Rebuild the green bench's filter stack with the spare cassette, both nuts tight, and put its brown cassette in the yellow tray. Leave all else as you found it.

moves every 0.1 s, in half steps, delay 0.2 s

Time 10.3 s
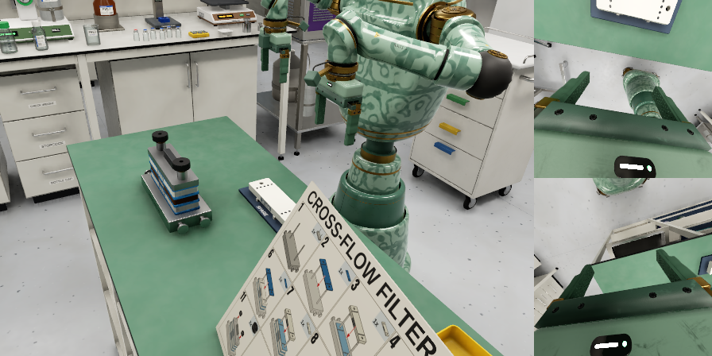C530 R508599568499600500544500410110e493533638 L542600475499600501455499589110e612560463

hold
Le502490499
Le502474499
R501498502 L501498502e506464499
Le504462500
L503498501e507456501
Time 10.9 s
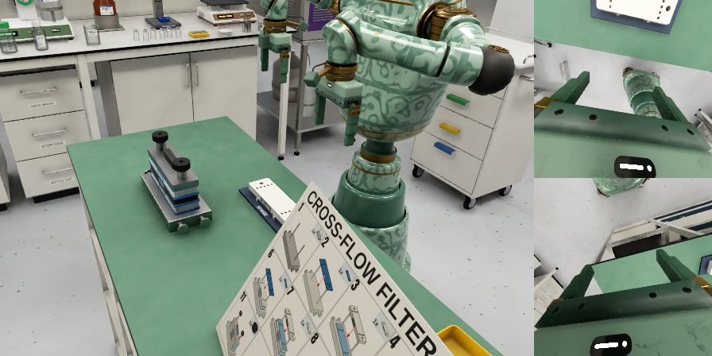C530 R508599568499600500544500410110e493533638 L542600475499600501455499589110e612557462

Le505458502
L502498499e504458503
Re500502500 L503500501e500460504
Le501458506
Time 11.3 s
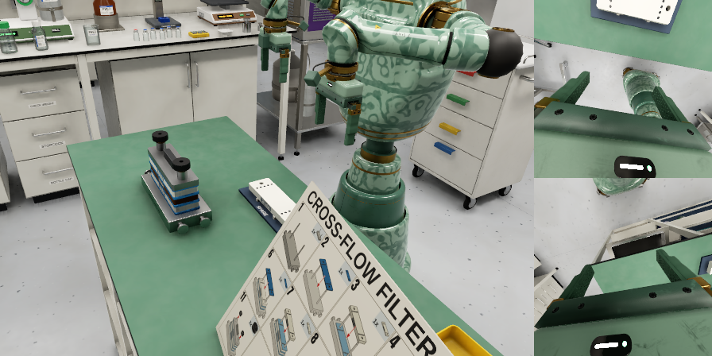C530 R508598568499600500544500410110e493532638 L542600475499600501455499589110e614549463

Le501464506
hold
hold
hold
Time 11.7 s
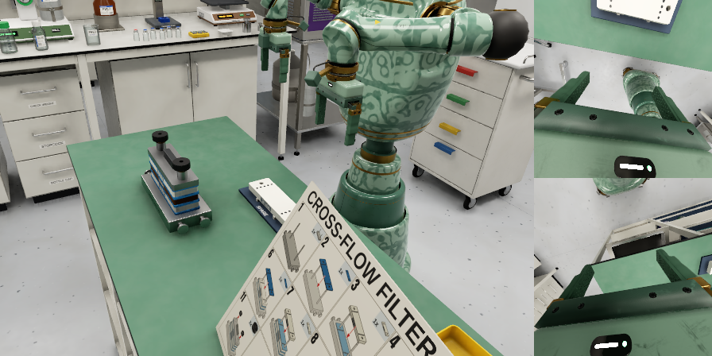C530 R508599568499600500544500410110e493532638 L542600475499600501455499589110e614540464

hold
R491500505500532500496 L489500513500534500496
R482500508500566500490 L473500526500570500490
R472500511500594500500 L461500537499596498500
R467500511500604500495 L458498539500606500495
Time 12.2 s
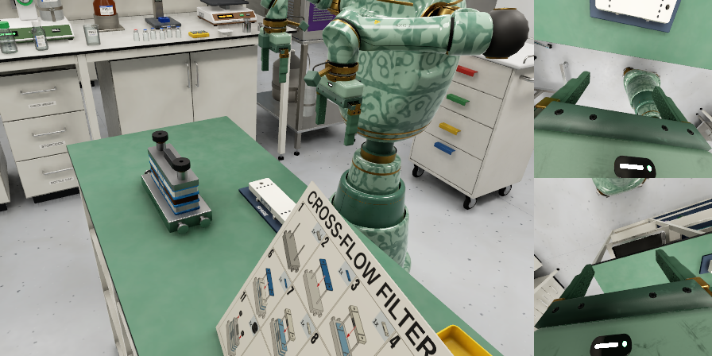C530 R507598568499600500538500407106e493533639 L542600476499600501462499593106e613540464

R467500511500608500500 L457498542500610500500
R468500513500610500494 L457500542500612500494
R467500514500610500500 L457500542500612500500
R467502514500610500494 L454500541500614500494
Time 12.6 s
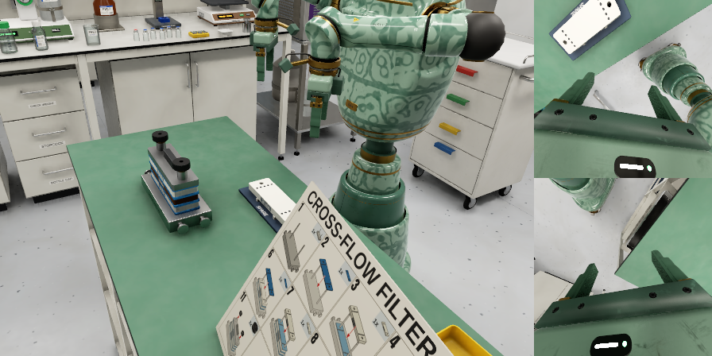C530 R501599570499600500467500406095e492535642 L533599484500600501535499594095e603542465

R468502513500610500500 L456500540500614500500
R467500511500610500495 L457500542501612502495
R467500511500612500500 L457498542501614502500
R468500513500610500494 L457498542500612500494
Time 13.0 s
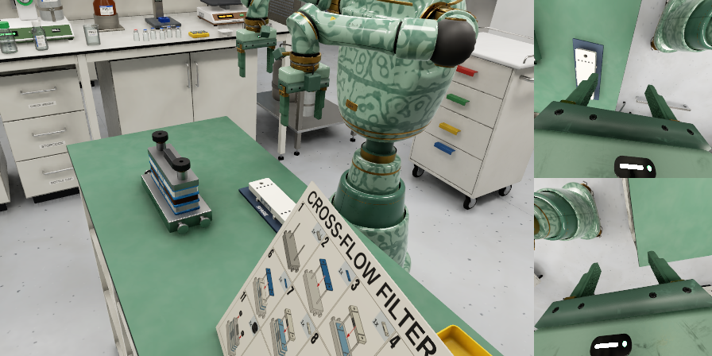C530 R494599573500600500410500457083e491538646 L524600492500600500592500539083e591546468

R468500513501612502500 L455500543500614500500
R467500514500612500495e496524509 L455500543500614500495
R466500512500610500500 L456498540501612502500
R467500511500610500494 L457498542501614502494
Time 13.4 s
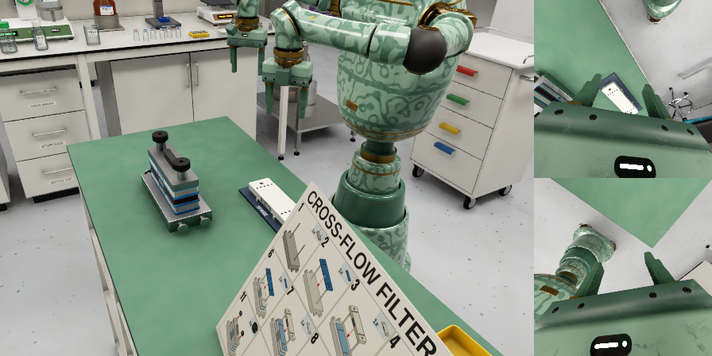C530 R487599576500600500407500536072e490542648 L514600501500600500591500459072e580552473

R467500511502612499500 L455500543500614500500
R468500513502612499494 L455500543500614500494
R467500514500610500500 L454498541500614500500
R468500513500610500495 L457498542500614500495
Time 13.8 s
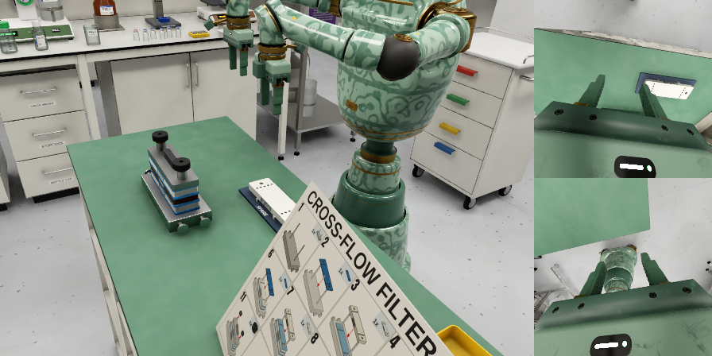C530 R480599578500600500460500592061e490546650 L505600510500600500533500406061e570558481

R469500510500606500500 L459498541500610500500
R470500512502604499497 L460500538501606502497
R474500510502586499500 L465500531501588502500
R482500508502564499500 L474500523498566501500
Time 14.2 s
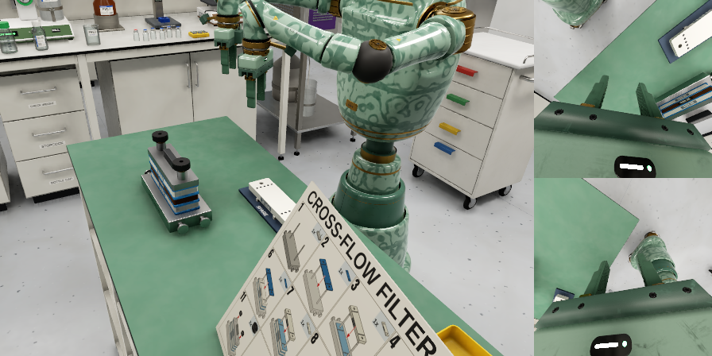C530 R473600581500600499538501593050e489549652 L496600518501600500454501411050e560563492

R492500502501536502500 L487498514498538501500
R498498501
hold
hold
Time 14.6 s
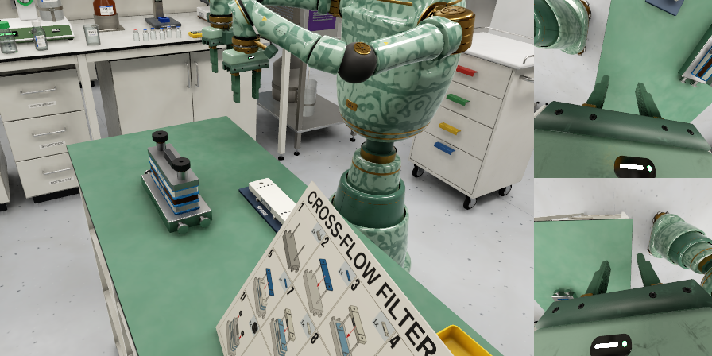C530 R468600582500600500576500564047e489551652 L490600524501600500417501444047e555567500

hold
hold
R503498501 L501498502
hold
hold
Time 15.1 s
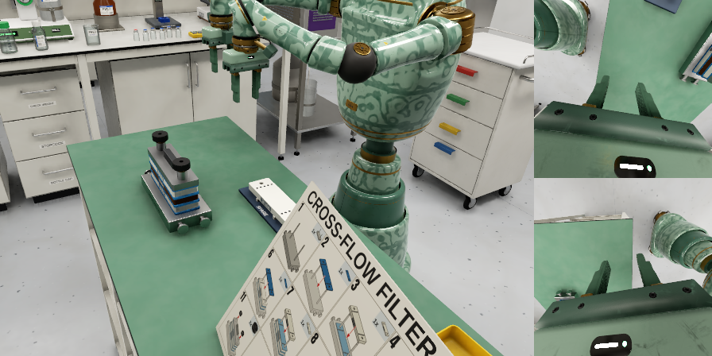C530 R468600582500600500577500564047e489551652 L490600524500600500417500445047e555567500

hold
hold
B503502500
B506504501
B509506502
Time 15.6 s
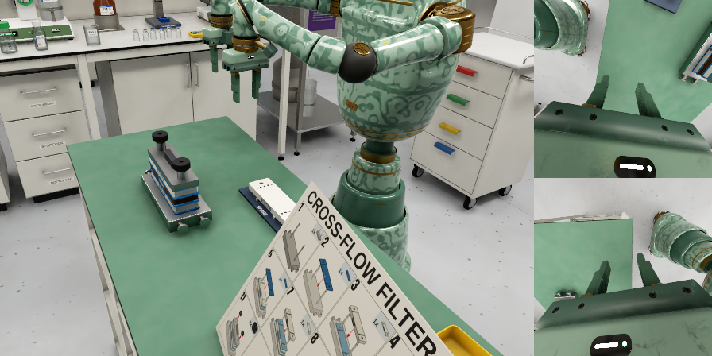C530 R469600582500600500577500564047e489551652 L490600524500600500417500445047e555567500

L501500497 B512508502
B515510502
B518512503
B520513503
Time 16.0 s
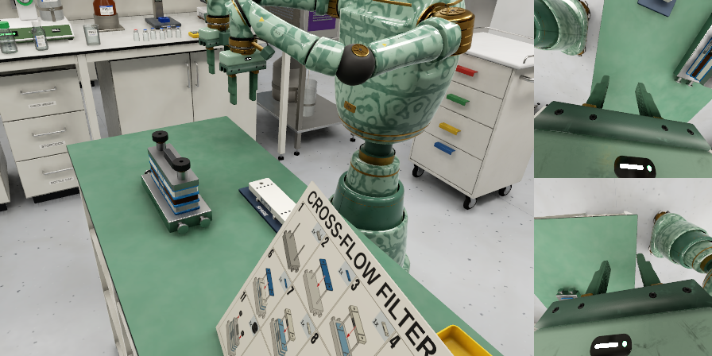C530 R466600577500600500576500564047e487551648 L488600519500600500417500444047e553567497

B522515503
B523516504
B524516504
B524516504
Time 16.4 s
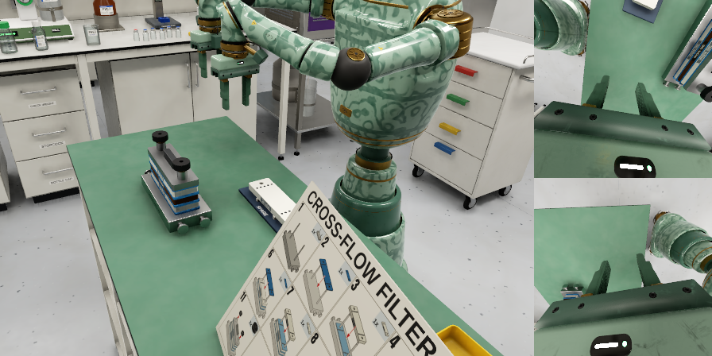C530 R461600567500600500576500565047e482551638 L484600509500600500417500444047e549567488

B524516503
B523515503
B522515504
B521515504
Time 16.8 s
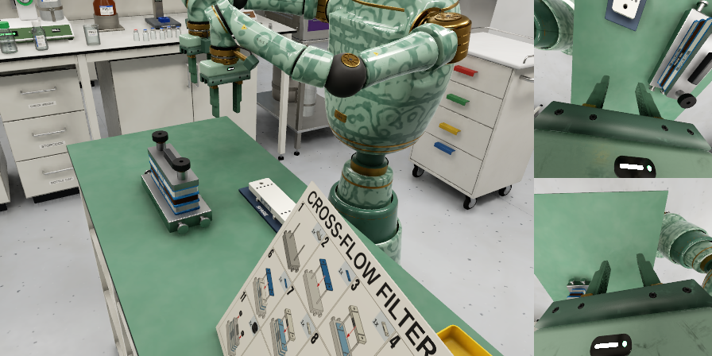C530 R456600555500600500575500566047e476551627 L479600497500600500418500443047e545567477

B520513503
B518511502
B514510502
R502498504 B511508502
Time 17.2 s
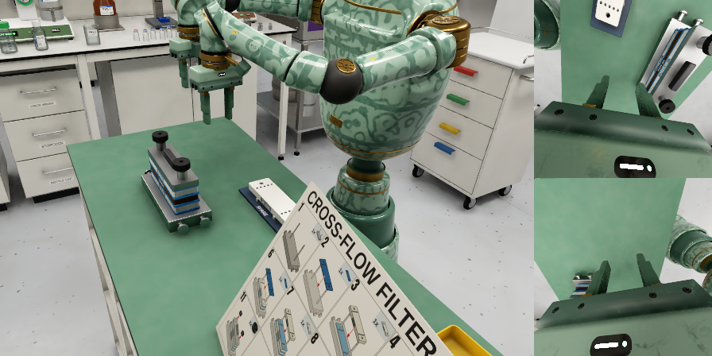C530 R451600544500600500574500567047e470551616 L475600487500600500419500442047e541567467

B509506502
B506503501
hold
hold
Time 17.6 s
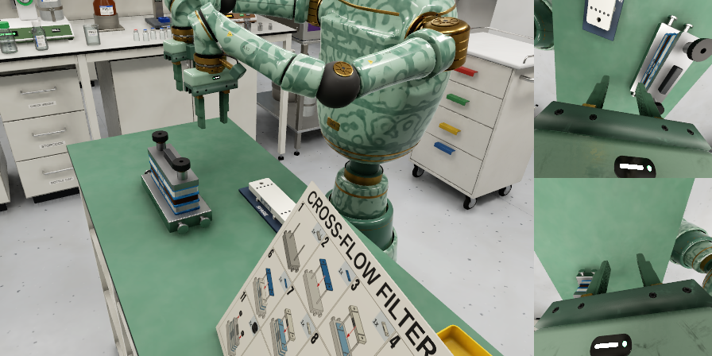C530 R449599539500600500574500567047e467551610 L473600481500600500419500441047e539567461

B501501500
B502502500
B503502501
B503502501
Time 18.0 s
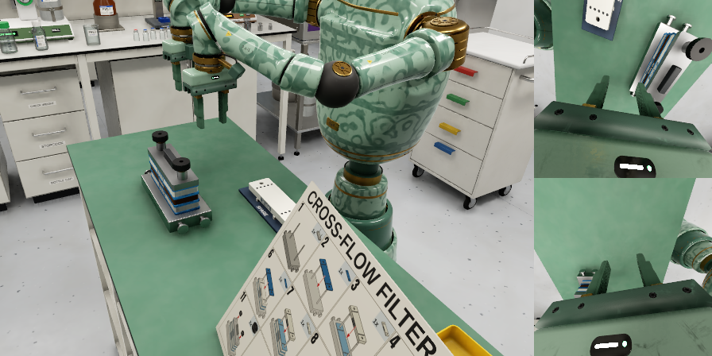C530 R449599539500600500574500567047e466551609 L473599481500600500419500442047e538567460

B504503501
B505503500
B506504501
B506504501
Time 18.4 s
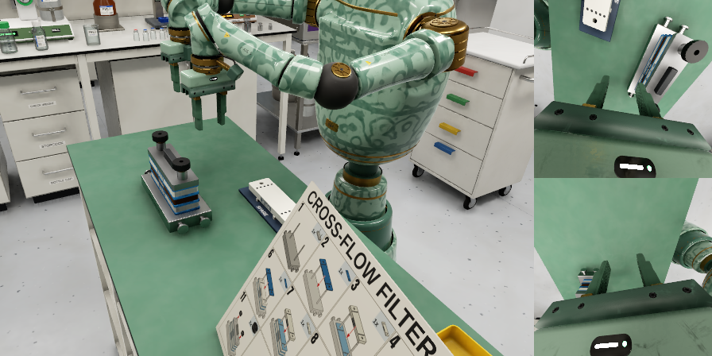C530 R448600537500600500574500567047e466551607 L472600479500600500419500441047e538567459

B507505501
B507505501
B508505501
B508505501
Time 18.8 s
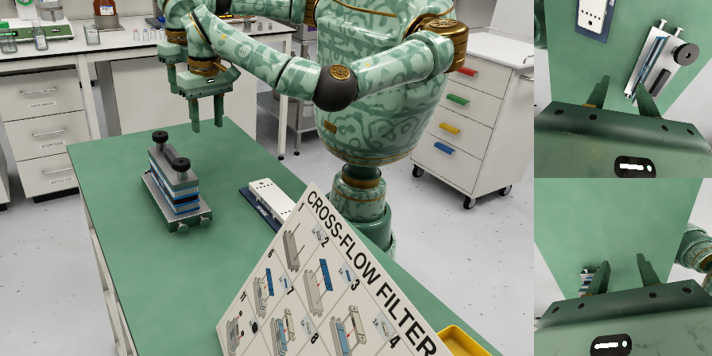C530 R446600534500600500574500567047e464551604 L471600476500600500419500441047e536567456

B509506502
B509506502
B509506501
B509507501
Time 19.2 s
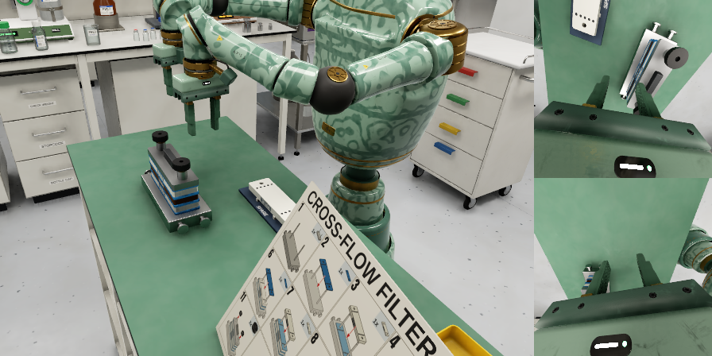C530 R445600529500600500574500568047e462551600 L469600472500600500419500441047e535567452

B510507502
B510506502
B509506501
B509506501
